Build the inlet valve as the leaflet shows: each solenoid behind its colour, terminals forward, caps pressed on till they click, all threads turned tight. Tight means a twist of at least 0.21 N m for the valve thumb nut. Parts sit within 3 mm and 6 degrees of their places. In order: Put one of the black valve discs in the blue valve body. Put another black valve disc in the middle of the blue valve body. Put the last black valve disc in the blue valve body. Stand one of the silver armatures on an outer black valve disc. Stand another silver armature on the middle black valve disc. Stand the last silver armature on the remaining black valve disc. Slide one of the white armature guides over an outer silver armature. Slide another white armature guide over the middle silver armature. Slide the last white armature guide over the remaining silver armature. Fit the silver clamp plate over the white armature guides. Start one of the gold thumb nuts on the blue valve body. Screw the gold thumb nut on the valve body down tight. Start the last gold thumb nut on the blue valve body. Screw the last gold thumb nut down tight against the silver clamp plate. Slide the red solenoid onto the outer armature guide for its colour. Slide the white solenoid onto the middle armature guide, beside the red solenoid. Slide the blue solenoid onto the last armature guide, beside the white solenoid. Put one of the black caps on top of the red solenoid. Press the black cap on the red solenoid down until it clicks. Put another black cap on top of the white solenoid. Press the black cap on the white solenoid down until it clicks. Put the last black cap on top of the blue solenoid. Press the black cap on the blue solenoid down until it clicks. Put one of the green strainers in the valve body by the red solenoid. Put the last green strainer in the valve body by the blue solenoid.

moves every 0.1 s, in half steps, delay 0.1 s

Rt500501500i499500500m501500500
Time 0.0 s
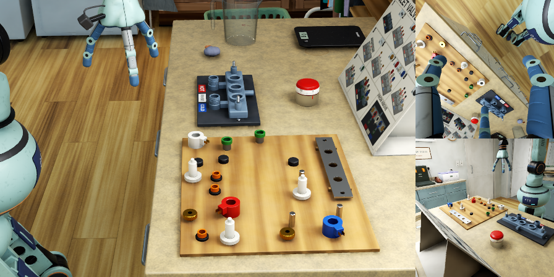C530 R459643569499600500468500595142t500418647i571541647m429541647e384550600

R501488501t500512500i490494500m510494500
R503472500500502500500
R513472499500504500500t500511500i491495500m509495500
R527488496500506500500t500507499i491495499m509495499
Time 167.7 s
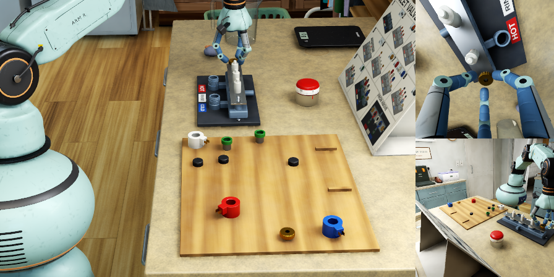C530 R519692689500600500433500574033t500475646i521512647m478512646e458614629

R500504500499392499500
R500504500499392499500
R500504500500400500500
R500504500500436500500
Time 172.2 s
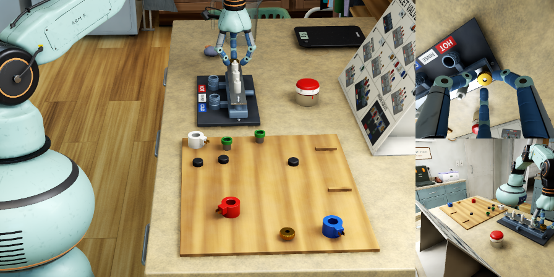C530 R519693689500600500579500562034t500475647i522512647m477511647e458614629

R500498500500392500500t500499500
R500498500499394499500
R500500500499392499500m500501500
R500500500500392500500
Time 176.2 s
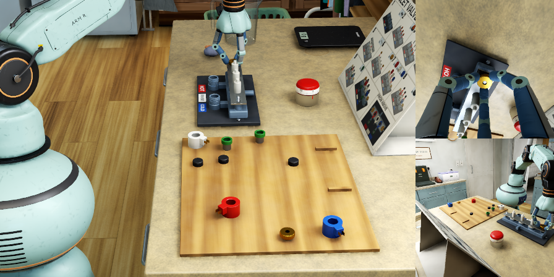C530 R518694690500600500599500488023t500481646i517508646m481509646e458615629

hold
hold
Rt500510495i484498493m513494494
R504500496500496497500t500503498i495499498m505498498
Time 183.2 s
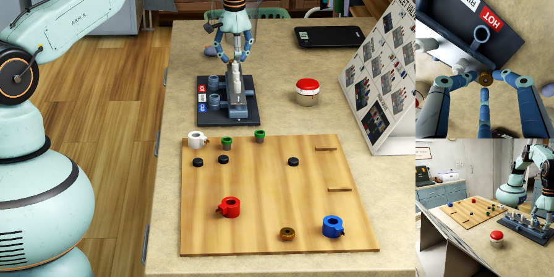C530 R519694689500600500477500597034t500475647i522512646m478512646e458614629

R500502500499478499500
R500498500500496500500
hold
R500500500t500505500i496498500m504498500
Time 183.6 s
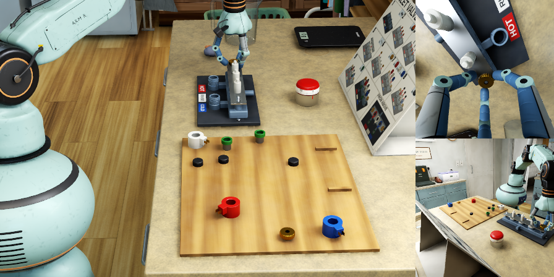C530 R519694689500600500450500586034t500474647i522512646m478512646e458614629

hold
R500500500500502500500t500505500i496498500m504498500
Rt500505500i500501500m504498500
Rt500505500i500501500m501500500
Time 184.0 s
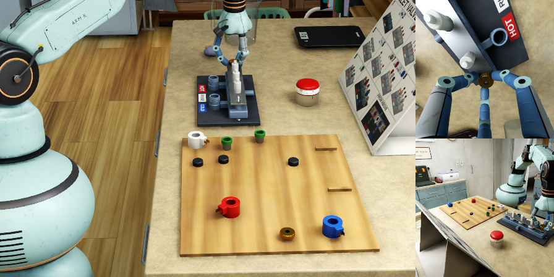C530 R519694689500600500450500587028t500479647i520511647m481511647e458614629

R500500500500502500500t500505500
R500500500500504500500t500504498i491495497m507496497
R499500501500510500500t500512493i480488490m519489490
R499500501500524500500t500520488i471483482m528483482
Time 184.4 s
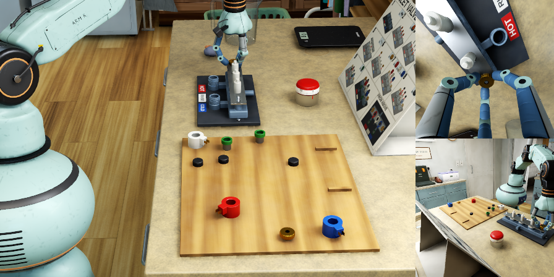C530 R519694689500600500452500588026t500482647i521512647m482511647e458614629

R500500500500554500500t500517491i476488487m522487487
R500500500501584501500m521488487
R499500501501598501500t500518490i471491484m522485485
R500500503500592500500t500520488i468494482m522480482
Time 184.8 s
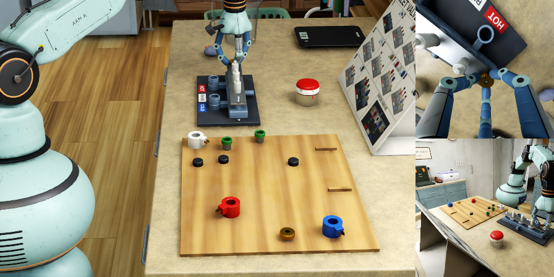C530 R519694689500600500489500599022t500483646i522505646m486513646e458614629

R500500503500556500500t500522487i466496481m521476481
R500498503500520500500i465497481m519475482
Rt500522488i465498481m518474482
hold
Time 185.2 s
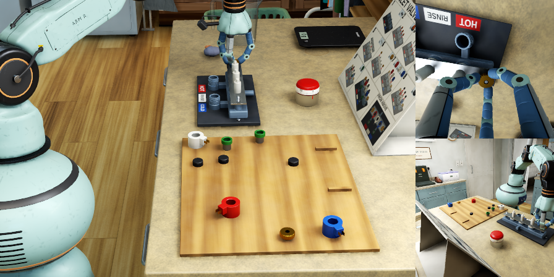C530 R519694689500600499532500595022t500483646i522503646m489515645e458615629

Rt500517492i471496486m517480487
Rt500506498i491499497m506493497
Rt500499500i501500500m499501500
Rt500497500i503502500m497502500
Rt500496499i504503500m496503500
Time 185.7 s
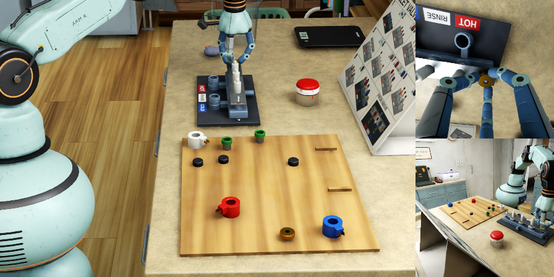C530 R519694689500600500532500595026t500480647i524503646m488515646e458615629

Rt500494499i503506500m492501500
R500498500t500494500i500508501m492499501
R500492500t500496501i498507501m494497501
R500486500t500499501
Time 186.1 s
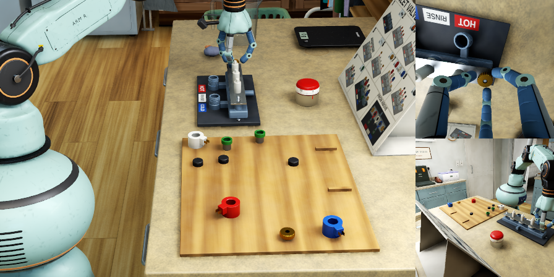C530 R519694689500600500532500595036t500474646i525510646m480516646e458615629

R499482499i498502500m498498500
R501482499t500501500m499499500
hold
R500498500
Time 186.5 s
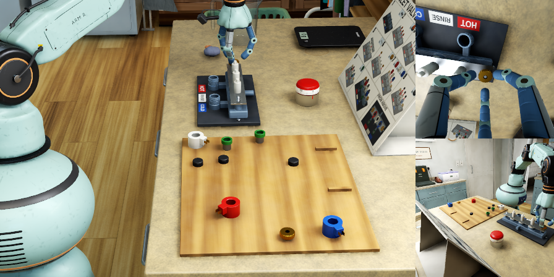C530 R519690689500600500532500595036t500474647i523513647m478513646e458613629

hold
hold
R500482497t500494500i504503500m495503500
R501460493t500492500i507504500m492504500
R503438480500502500500t500492500
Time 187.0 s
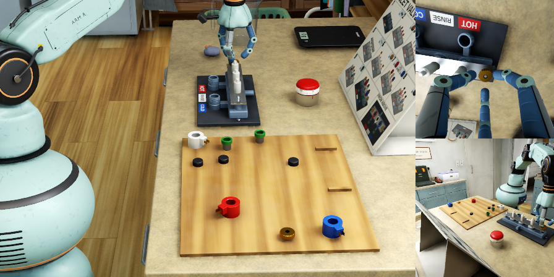C530 R519689689500600500532500595038t500473647i524513647m477514646e457613629

R503428463500504500500
R506438435500508500500
R510456408500512500500
R513478391501514501500
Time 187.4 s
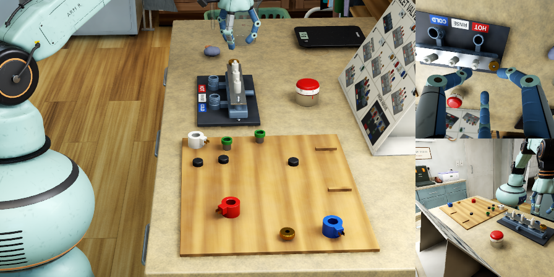C530 R520675681501600500536500593053t500465647i530517647m470517646e455600623

R513498385499518501500
R513506383499522501500
R514508381499522501500
R513508380499522501500
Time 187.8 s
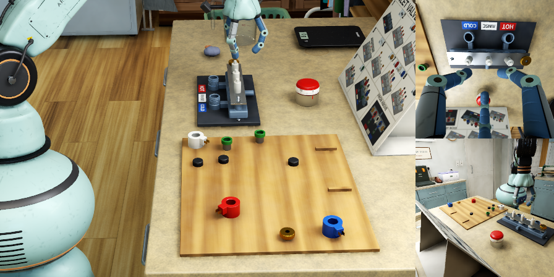C530 R523673656500600501548499588053t500465647i530517647m470517646e453584610

R513510380499522499500
R514510381499522499500
R514508381499522501500
R513508383499522501500
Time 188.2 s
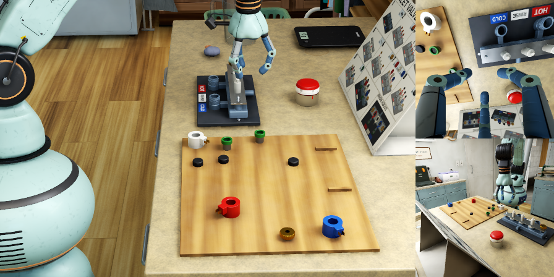C530 R526675629500600501562499578053t500465647i530517647m470517646e452576598

R513510380497522500500
R513510380497522500500
R514510381500522500500
R513508383500522500500
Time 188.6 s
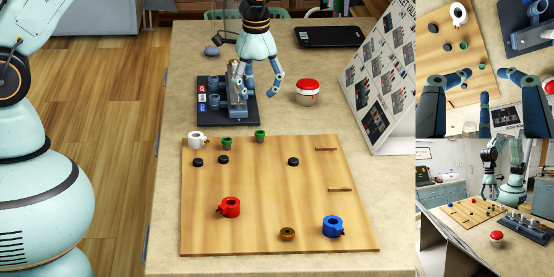C530 R529677603500600501574500567053t500465647i530517647m470517646e454572588

R513508380497522500500
R514510381497522500500
R513510383499522501500
R514510381499522501500
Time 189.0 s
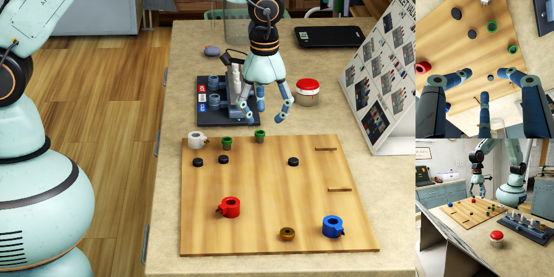C530 R532679577500600501584500554053t500465647i530517647m470517646e456572577

R514508381499522499500
R513510380499522499500
R511508381499522499500
R513510383497518500500
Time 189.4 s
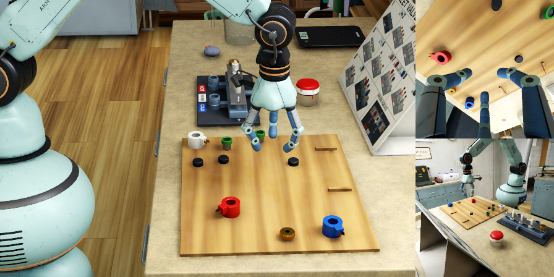C530 R535681551500600501592500539053t500465647i530517647m470517646e461574564

R514512381497514500500
R513520383499512499500
R511528393500508500500
R510542417
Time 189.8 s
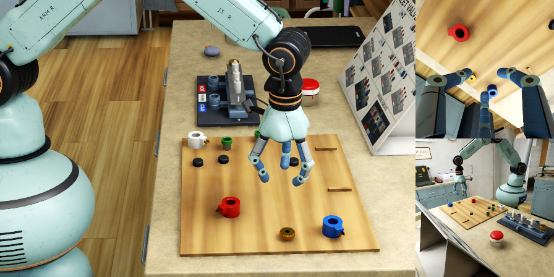C530 R537684525500600501596500527053t500465647i530517647m470517646e465580551

R508554443499502499500
R504550473
R500540492
R500522500
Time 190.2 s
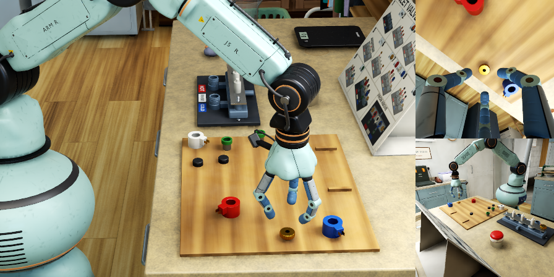C530 R539694511500600501597500525053t500465647i530517647m470517646e470588542

hold
hold
hold
hold
hold
